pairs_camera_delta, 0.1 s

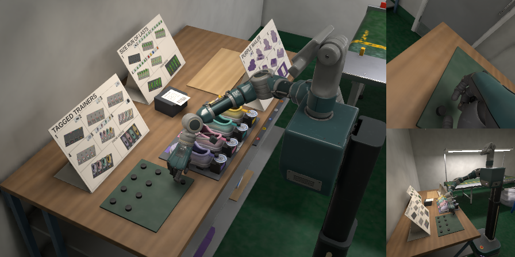R -42 192 1718, -1 76 65, -47 57 -67, 16, tips 17 25 106, 17 69 107, 6 43 74, -10 40 66, -22 39 59. Base. Camera 2115, 0 -76 -65

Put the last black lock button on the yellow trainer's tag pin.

position x=+0 y=+4 z=+3 rotation rx=+0.0 ry=+0.0 rz=+0.1 thumb thumb_x=+0 thumb_y=-1 thumb_z=-1 index index_x=+0 index_y=+0 index_z=+0 middle middle_x=+0 middle_y=+0 middle_z=+0 ring ring_x=+0 ring_y=-1 ring_z=+0 little little_x=+1 little_y=+1 little_z=-1 | base forward=+0 left=+0 turn_left=+0.0
